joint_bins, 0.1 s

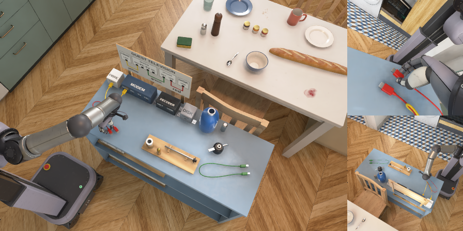R joints 126 45 14 88 142 83 35, 374 -321 37, -7 -14 -99, -89 45 0, 11, tips 12 26 104, 20 49 105, 4 49 105, -8 36 47. Torso joints 724. Base. Camera 63 -854 1352, 38 19 -91, 47 -88 1

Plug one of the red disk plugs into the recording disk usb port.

133 124 129 132 126 131 129 0 128 128 128 128 128 128 128 128 128 128 128 128 128 128 128 128
